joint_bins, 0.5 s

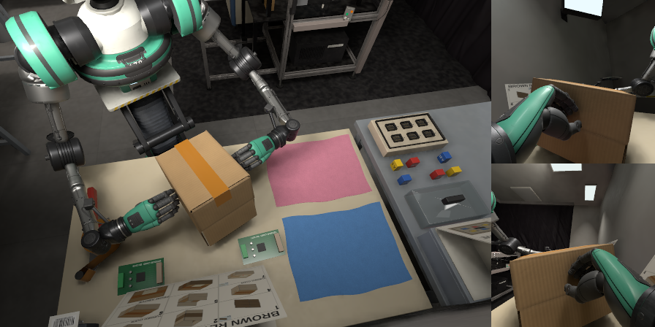R joints 26 20 -5 73 112 -89 -56, 467 -116 957, -27 82 -50, 41 57 71, 18, tips 15 31 125, 21 64 125, 4 64 125, -12 64 122, -28 66 109. L joints 31 34 -26 72 132 -79 -63, 467 116 951, -28 -82 -50, -42 57 -71, 18, tips 15 -31 124, 20 -64 125, 4 -64 125, -12 -64 122, -27 -66 109. Torso joints 298. Base. Camera 874 -120 1711, -42 29 -86, 57 82 0

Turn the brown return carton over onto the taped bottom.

123 124 132 129 131 132 125 53 128 128 128 128 128 128 128 127 128 128 128 128 128 128 128 123 125 132 128 132 130 124 54 128 128 128 128 128 128 128 129 128 128 128 128 128 128 128 128 128 128 128
